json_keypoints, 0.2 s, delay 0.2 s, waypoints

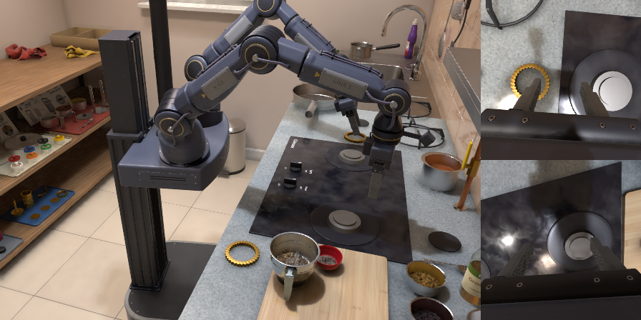R 600 -375 117, 0 0 -100, -33 -94 0, 89. L 622 56 71, 40 -8 -91, -19 -98 0, 60. Base. Camera 345 -1238 652, -8 87 -49, 99 10 1
{"right": {"points": [599.4, -375.1, 237.2, 617.6, -323.3, 117.4, 581.8, -426.2, 116.9]}, "left": {"points": [573.3, 65.3, 180.2, 613.9, 17.0, 70.5, 629.5, 95.5, 70.9]}, "base": [0.0, 0.0, 0.000]}

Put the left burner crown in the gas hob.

{"right": {"points": [599.2, -375.7, 237.9, 616.7, -323.5, 118.2, 581.6, -426.7, 117.7]}, "left": {"points": [582.3, 72.8, 182.8, 625.4, 16.0, 71.4, 624.9, 127.4, 70.1]}}
